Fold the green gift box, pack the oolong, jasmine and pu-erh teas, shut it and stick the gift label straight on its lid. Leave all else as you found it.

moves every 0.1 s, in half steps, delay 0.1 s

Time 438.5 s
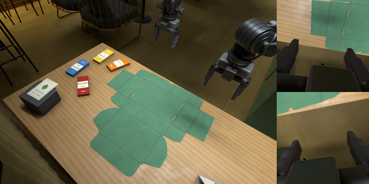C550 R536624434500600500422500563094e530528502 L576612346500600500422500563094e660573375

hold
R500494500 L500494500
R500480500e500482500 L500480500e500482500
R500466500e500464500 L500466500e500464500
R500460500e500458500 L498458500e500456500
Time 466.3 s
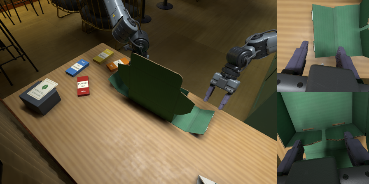C550 R504652395500600501443501418083e462555453 L588646344472583452426513566058e668542363

L535532403494474517500
L523550419498484510500
L514536456
L507512487500498500500
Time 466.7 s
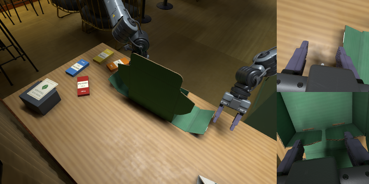C550 R504652395500600501443501418083e462555453 L592653330472581448418508557058e667543361

hold
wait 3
L504500501
hold
L504500501
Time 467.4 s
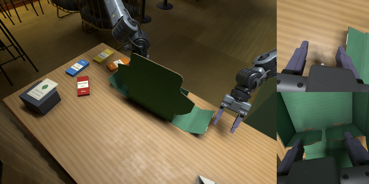C550 R504652395500600501443501418083e462555453 L593653330472581448418509557058e667543361

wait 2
L499528504
L494550507
L480534516
L469502522
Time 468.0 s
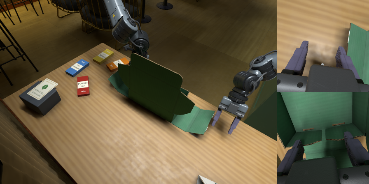C550 R504652395501600501443501418083e462555453 L591660332472581448418509557058e663548364

L461482529
L449472538
L439466544e486514507
L434464549e480520508
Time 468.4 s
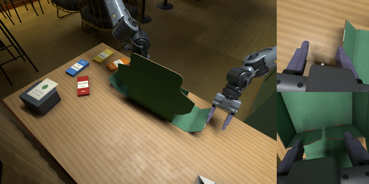C550 R505652395501600501443501418083e462555453 L583654337472581448418509557057e661550366

L437452544
L430446548
L423458555
L418478556
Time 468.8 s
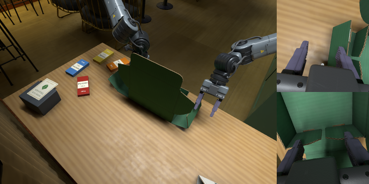C550 R505652395501600500443501418084e462555453 L569644347472581448418509557057e655556370

L418502558e427550537
L423522553500500500495
L447536536
L475546519500500500482
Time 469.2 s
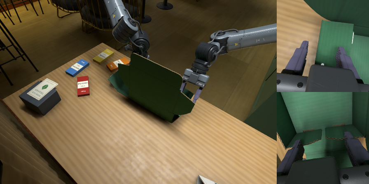C550 R505652395501600500443501418083e462556453 L552646359472581448418509557058e640565378

L495548505
L502544500500500500467
L509540496
L505544503502502500490
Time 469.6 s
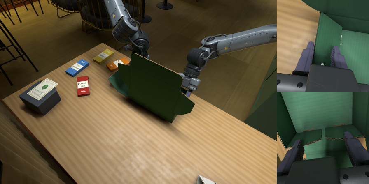C550 R505652395501600501443501418083e462555453 L551655358473580447418510556026e638566380

L510550502
L513540499502500500490
L513528497
L508520500
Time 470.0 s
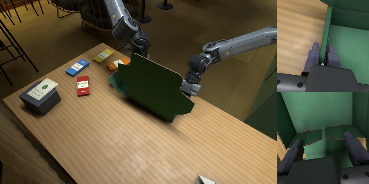C550 R505652395501600500443501418084e462556453 L553661358471581448418508557016e638566380

L508520500
L508526500
L508528500498500498496
L508530500498500498508e482504500
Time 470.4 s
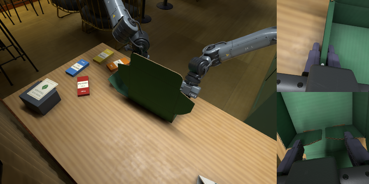C550 R505652395501600500443501418084e462555453 L553663358471581449418507557016e637566381

L506532499e480506500
L506530499
L504528499
L504528499492502500522
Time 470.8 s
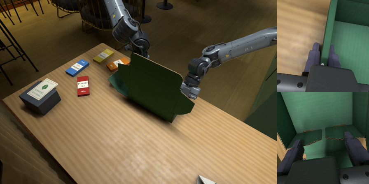C550 R505652395501600500443501418084e462555453 L553665358473583451418507556016e636566380

hold
L505526497
hold
hold
